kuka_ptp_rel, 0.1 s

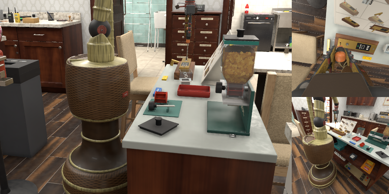R joints -48 10 22 85 0 62 18, 420 437 1001, 0 1 -100, 51 -86 0, 31. Torso joints 117. Base. Camera 1109 -1416 1241, -45 83 -33, 88 48 0

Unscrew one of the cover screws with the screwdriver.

PTP_REL {A1 0.11, A2 -0.02, A3 0.02, A4 -0.01, A5 0.25, A6 -0.01, A7 -12.65}
GRIP(0.3)
